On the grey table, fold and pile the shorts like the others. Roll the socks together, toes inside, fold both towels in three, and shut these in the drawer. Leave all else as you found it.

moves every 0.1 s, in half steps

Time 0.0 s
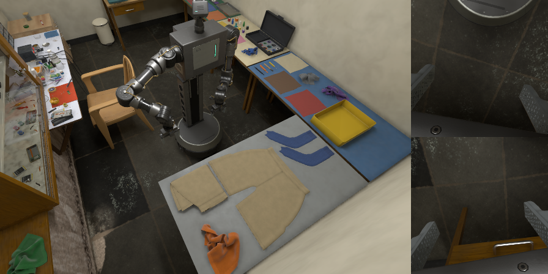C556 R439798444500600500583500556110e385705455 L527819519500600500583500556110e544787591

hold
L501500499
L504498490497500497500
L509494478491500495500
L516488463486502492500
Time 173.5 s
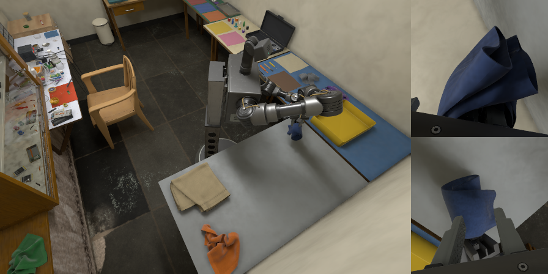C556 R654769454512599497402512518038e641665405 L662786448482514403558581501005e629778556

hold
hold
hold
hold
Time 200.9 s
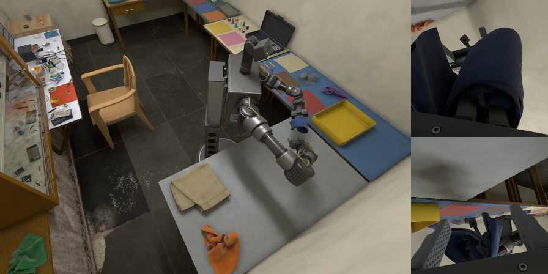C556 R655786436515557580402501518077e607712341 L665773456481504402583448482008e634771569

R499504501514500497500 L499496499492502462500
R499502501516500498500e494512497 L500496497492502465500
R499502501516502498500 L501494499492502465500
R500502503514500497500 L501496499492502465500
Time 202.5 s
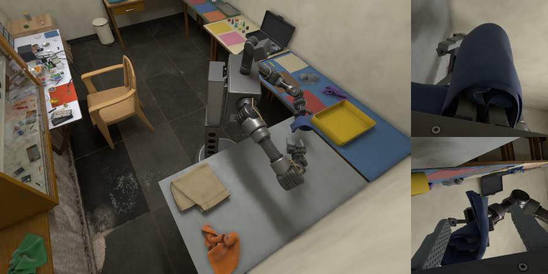C556 R654788438518522596402501519077e602728341 L666770455481502402499400499008e638765573

R500498506514500497500 L500498500490500464500
R499500507513500498500 L500498500493500463500
R500500506513500498500 L501496499492500462500
R500500506514500497500 L499496499492502465500
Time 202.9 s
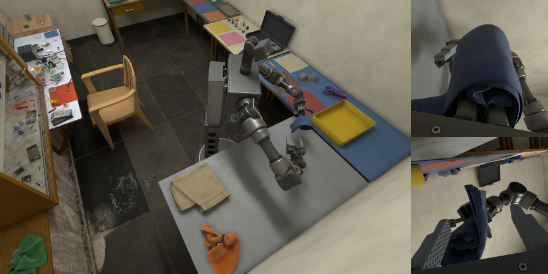C556 R654788439518512598402500518077e602733342 L666770454481501402469405505008e639764574

R500500506513500498500 L499498499493500472500
R499500504510500498500 L500498500495500479500
L500498500497500489500
hold
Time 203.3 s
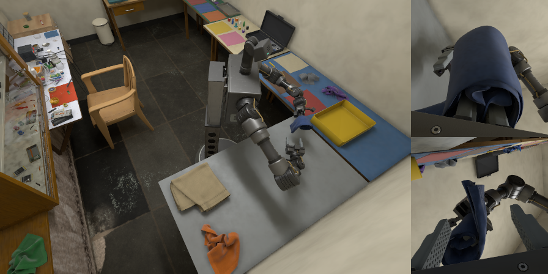C556 R654788440518505598402500518077e602736344 L666769454481501402455411508008e639763574

hold
L500500500500500500500
hold
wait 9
R506502508
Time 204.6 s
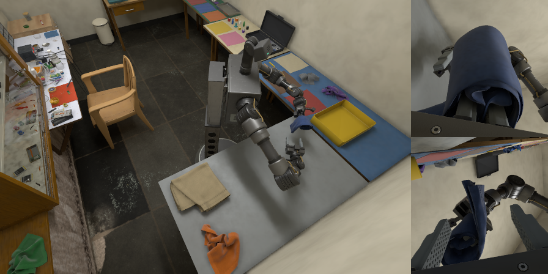C556 R654788440518505598402500518077e602736344 L666769454481501402455411508008e639763574

R510504518503502500500
R514508532
R515510539503500500500
R517508543504500498500
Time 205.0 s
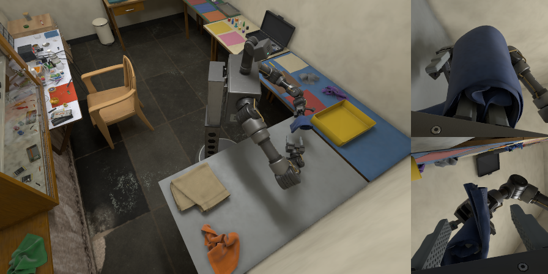C556 R657789446519504598402500519077e605740347 L666769454481501402455411508008e639763574

R517506543e528520529
R516502545503502500500e529514527
R511502546
R511500546
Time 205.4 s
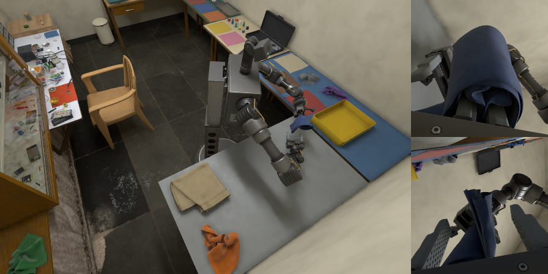C556 R660790455519501598402500519077e611744353 L666770454481501402455411508008e639763574

R510500548500500500500
R509500549
R507500548503500500500
R505500538
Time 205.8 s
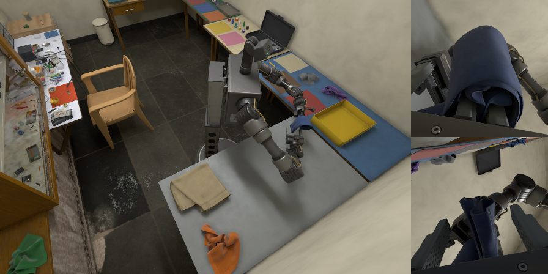C556 R662790464519501598402500519077e615747358 L666769454481501402455411508008e639763574

R502500530
hold
hold
R500500500
hold
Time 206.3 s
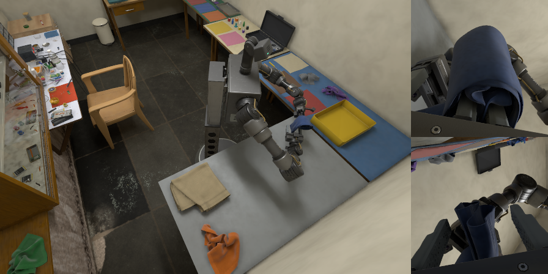C556 R662790468519500598402500519077e616748360 L666769454481501402455411508008e639763574

hold
R500500500500500500494
hold
hold
R500498500500500500494
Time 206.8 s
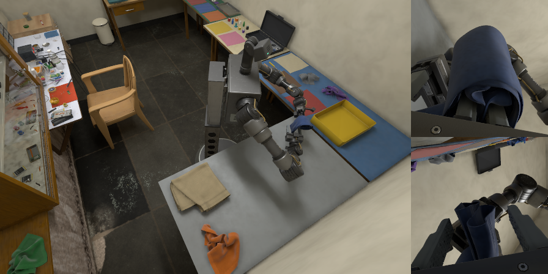C556 R662790468519500598402500519067e616748360 L666769454481501402455411508008e639763574

hold
R500500500500500500494
hold
R500500500500500500494
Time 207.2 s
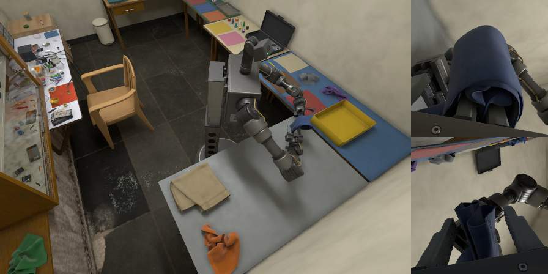C556 R662790468519500598402500519055e616748360 L666769454481501402455411508008e639763574

hold
R500500500500500500494
R499500501
R499500501500500500494
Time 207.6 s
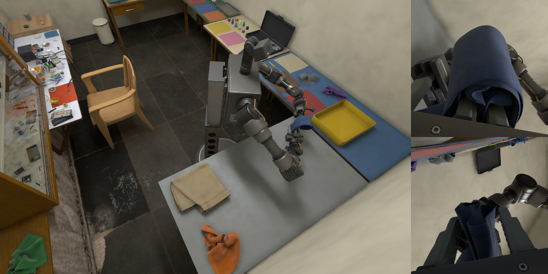C556 R662790468519500598402500519043e616748360 L666769454481501402455411508008e639763574

hold
R500500500500500500494
hold
R500500500500500500494
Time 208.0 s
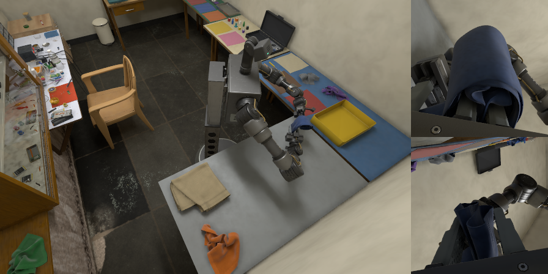C556 R662790468519500598402500519031e616748360 L666769454481501402455411508008e639763574

hold
R500500500500500500494
hold
R500498500500500500494
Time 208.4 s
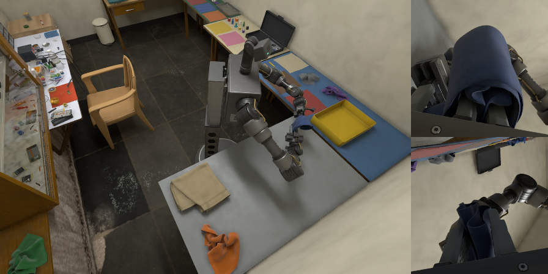C556 R662790468519500598402500519019e616748360 L666769454481501402455411508008e639763574

hold
R500500500500500500494
hold
R500500500500500500496
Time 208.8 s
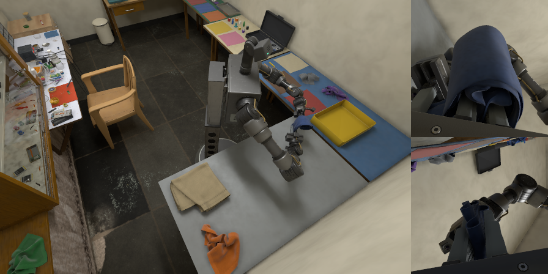C556 R662790468519500598402500519008e616748360 L666769454481501402455411508008e639763574

hold
R500498500500500500497
hold
hold
hold
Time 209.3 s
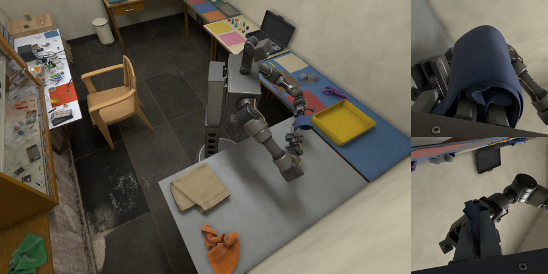C556 R662790468519500598402500519004e616748360 L666769454481501402455411508008e639763574

R499500501500500500497
hold
hold
R499500499499500499504
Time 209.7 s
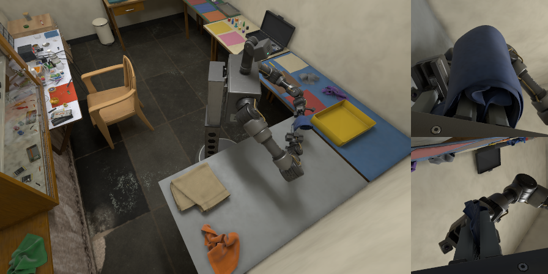C556 R662790468519500598402500519004e616748360 L666769454481501402455411508008e639763574

hold
R500500500500500500500
hold
hold
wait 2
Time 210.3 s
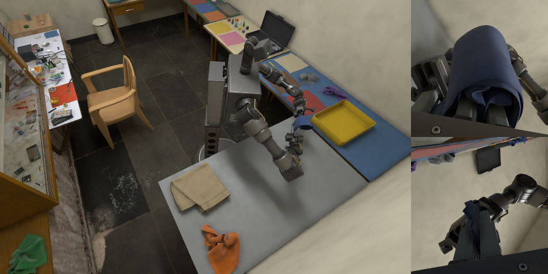C556 R662790468519500598402500519004e616748360 L666769454481501402455411508008e639763574

hold
R487494502502500507500 L504498498498500496500
R475488504503500514500 L508498497498500490500
R462478505504498523500e491486483 L514498497495500485500
R458470507507498528500e491482480 L514500497495500482500
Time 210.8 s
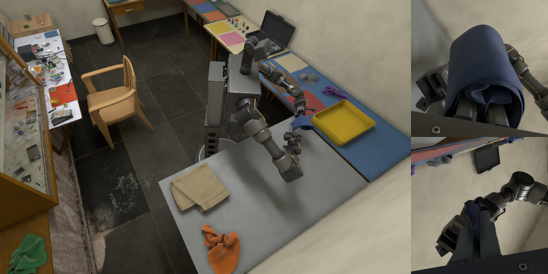C556 R658788469519500598402491519004e615747358 L667769454481500402450414510008e640762573

R456460508508498532500 L514500497496500477500
R461454510507500534500 L513500498496500475500
R466448507507500534500 L511498500494500475500
R473446505507498534500 L507500498494500475500
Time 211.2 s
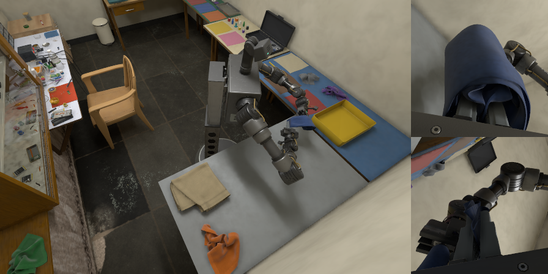C556 R650779470519500598407468518004e612743354 L670769453481500402436424512008e642760572

R483442503507498534500 L503502500495498473500
R489442503507500534500 L500502500493498472500
R492440503508500532500 L499504501493500472500
R493438502508500532500e500468486 L496508502495500470500
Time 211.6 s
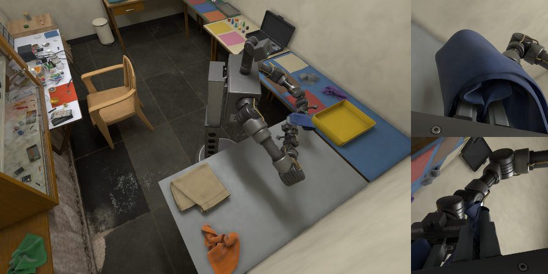C556 R647767471518500598417446516004e611739350 L670770453481500402423438515008e643759573

R497438500508500532500 L496508502495500470500
R497438500507500534500 L496508502495500470500
R499440501507500534500 L496508502495500470500
R503442500507500534500 L493508502493500469500
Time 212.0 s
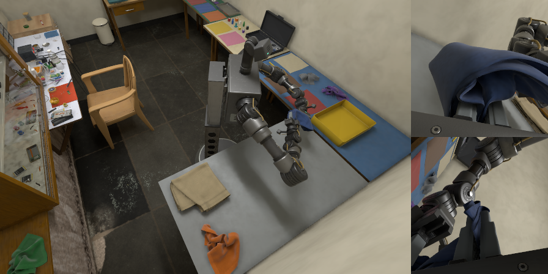C556 R646755471519500598432428513004e611732348 L670771454481500402412456516008e643758574

R510440498508498532500 L487510502493500469500
R520440497507500531500 L483510503492500468500
R530442495507500531500e511458497 L480512503493500466500
R537446493507500531500 L479512505493500466500
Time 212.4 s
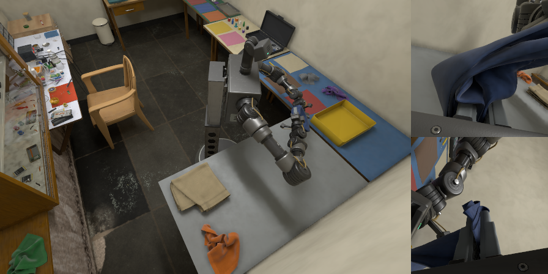C556 R650743470519500598450414509004e612725346 L666774454481500402404478518008e642759575

R541456492507500534500 L476510505493500466500
R541470492507500534500 L475510506493500469500
R544484492507500531500 L473508505492500468500
R548494490507500528500 L473508505493500466500
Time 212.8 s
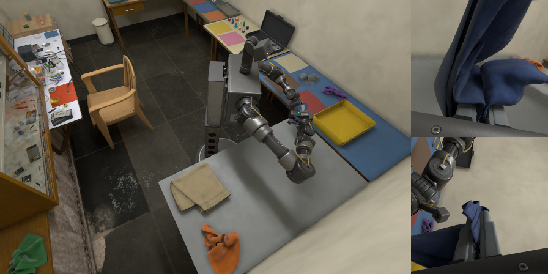C556 R658736469518500598470405505004e614721347 L661776455482500402402502518008e641759578

R553498490505500527500 L472506507493500466500
R558500488505500527500 L469506507493502466500
R562502487505502527500 L469508507493502466500
R562502487505502527500e520498516 L469508507493500466500
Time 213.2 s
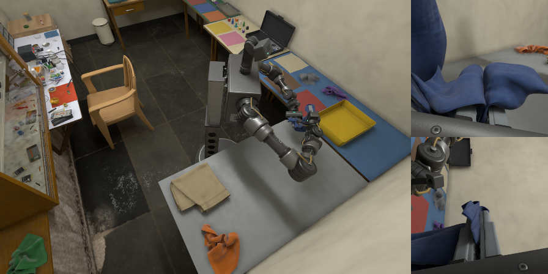C556 R668736467518500598486401502004e617721349 L656777456481500402404523518008e640759581

R560502488505500527500e522498518 L469506507493500469500
R558506488506500525500e522500518 L466504507493500469500
R553520490505500524500e519518521 L468504505495500470500
R553536490505502521500e512544522 L468504505495500473500
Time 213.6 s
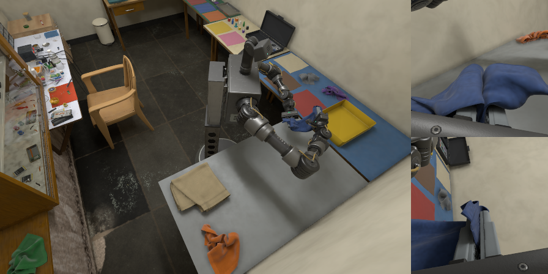C556 R680737465518500598505400499004e621722353 L650778457481500402412544517008e638760584

R551552490503502520500e511558527 L469504507494500475500
R548566490503500520500e508564529 L469506507494500475500
R541570492503500520500e508564532 L469504507495500473500
R534570493505502518500e507558531 L472502507495500476500
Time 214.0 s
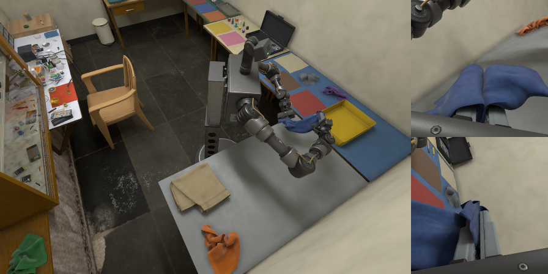C556 R690748463518500598519402496004e623734359 L644779458482500402422560514008e636761586

R528570493502502516500e504554531 L475500504495502479500e519474504
R523570496502500513500e502554532 L476500502497502483500e539446496
R520570497502500510500e501554534 L479498502498500484500e552430486
R514572497502500510500e498552534 L482500505497500486500e549432477
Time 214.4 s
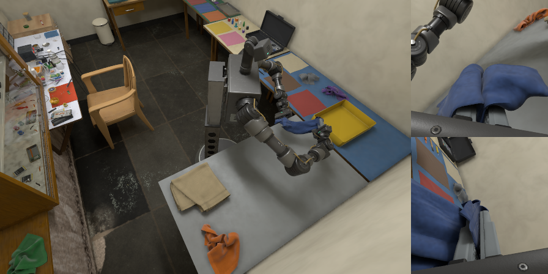C556 R696763462518500598529404495004e624745366 L639779459481500402431571513008e642752586

R508560497502500507500e498542528 L486500506497500489500e540444475
R503544500500502506500e498532523 L490500505498500490500e530456476
R503524500500502503500 Le517476485
hold
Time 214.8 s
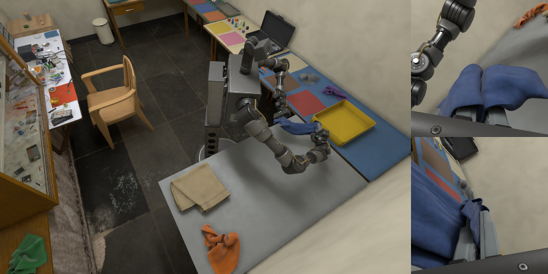C556 R697774461519500598533406493004e623752370 L636779460482500402437577512008e649743581

L499500501
hold
hold
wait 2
R500500500
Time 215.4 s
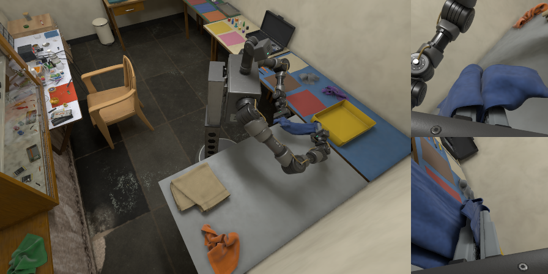C556 R697774461519500598533406493004e623752371 L636779460481500402437577512008e649743581

hold
R501500501
R506502503 L497498500
R510504504499500499500 L496496502
R514504505500500497500e513504518 L494494500500500503500
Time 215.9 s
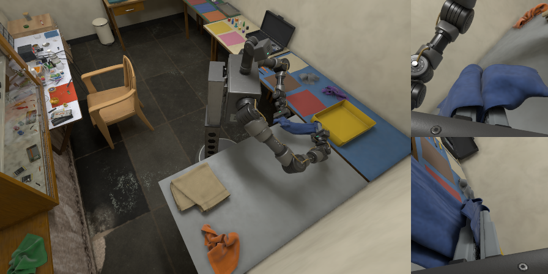C556 R698775462519500598533406494004e624752372 L636779460481500402437577512008e649743581

R517504508498500496500e513504521 L494494500
R517506508498500496500 L494494500500500503500
R520506505 L494494503500500503500
R519506506500500497500 L493492502500500503500
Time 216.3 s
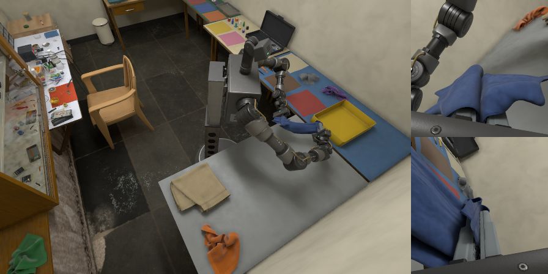C556 R702776463518500598530405494004e626752376 L635778460481500402436576512008e649743582

R519506506498500496500 L494492500500500503500
R519506506498502496500 L494494500500500503500
R519506506498502496500 L493494502500500503500
R517506505498502496500 L492494500500500503500
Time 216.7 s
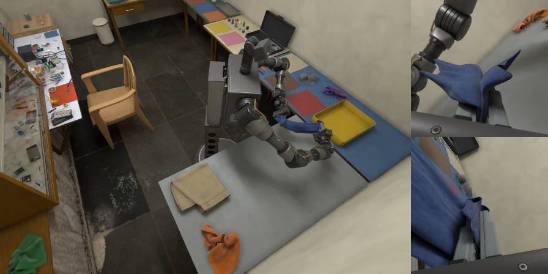C556 R706777465519500598528404495004e629752380 L634776460481500402434574512008e649742583

R516504507498500496500 L494494500500500503500
R513504504 L494496500
R509502503
hold
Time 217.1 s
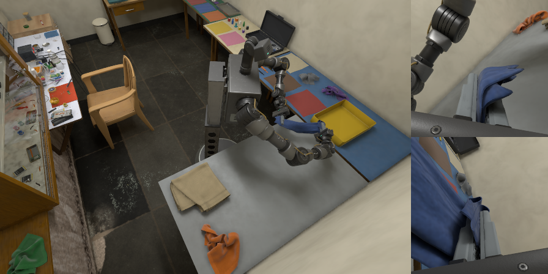C556 R708778465518500598526404495004e631751383 L633776460481500402433574512008e649742583

hold
hold
hold
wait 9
R503500500
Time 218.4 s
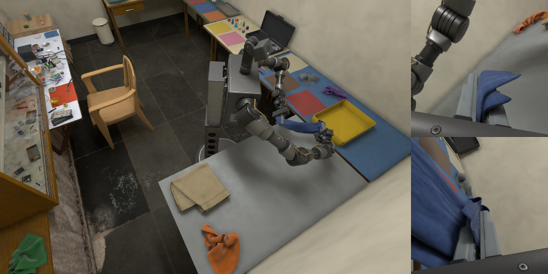C556 R708778465518500598526404495004e631751383 L633776460481500402433574512008e649742583

R504500501
R507498501
R510498501
R511500500
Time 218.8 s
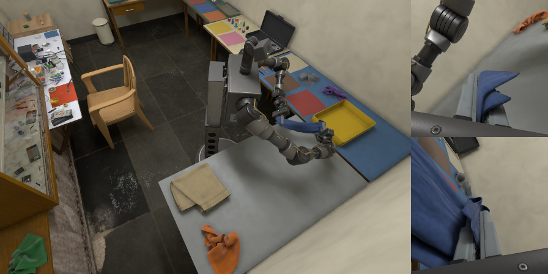C556 R709778466518500598526404495004e632750384 L633776460481500402433574512008e649742583

R511500500
R511500500
R511500500
R508500500
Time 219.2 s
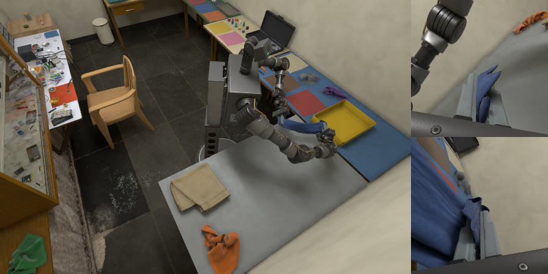C556 R711778466518500598526404495004e634750387 L633776460481500402433574512008e649742583

R507498501
hold
hold
hold
hold
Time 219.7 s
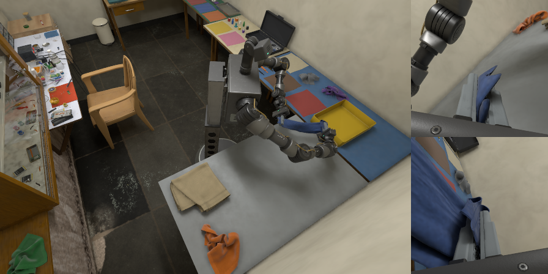C556 R712778466518500598526404495004e635749388 L633776460481500402433574512008e649742583

L500498500501500501497
hold
L500500500500500500500
hold
